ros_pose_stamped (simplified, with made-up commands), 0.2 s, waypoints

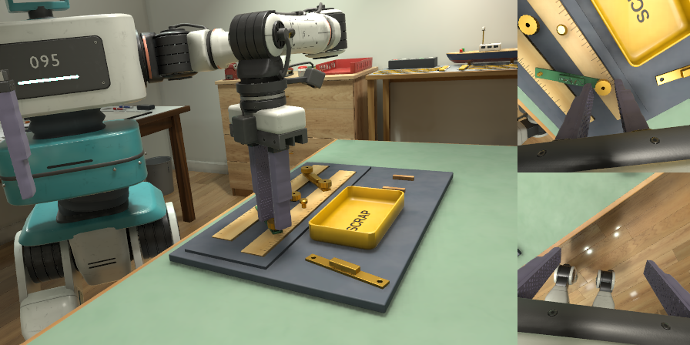R 484 -66 170, 0 0 -100, 0 -100 0, 128. L 434 308 48, 0 0 -100, 96 28 0, 34. Base. Camera 1011 135 307, -92 25 -30, 29 95 -10
right_pose: {position: {x: 0.4840, y: -0.0664, z: 0.1702}, orientation: {x: -1.000, y: 0.000, z: 0.000, w: 0.000}}
right_gripper: {position: 0.1280}
left_pose: {position: {x: 0.4341, y: 0.3076, z: 0.0479}, orientation: {x: -0.599, y: -0.801, z: 0.000, w: 0.001}}
left_gripper: {position: 0.0336}
base: {forward: 0.0000, left: 0.0000, turn_left: 0.000}

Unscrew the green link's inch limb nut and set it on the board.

right_pose: {position: {x: 0.4846, y: -0.0662, z: 0.1701}, orientation: {x: -1.000, y: 0.000, z: 0.000, w: 0.000}}
left_pose: {position: {x: 0.4333, y: 0.3089, z: 0.0507}, orientation: {x: -0.757, y: -0.653, z: 0.004, w: -0.001}}
left_gripper: {position: 0.0316}
base: {forward: -0.0001, left: 0.0000, turn_left: 0.000}
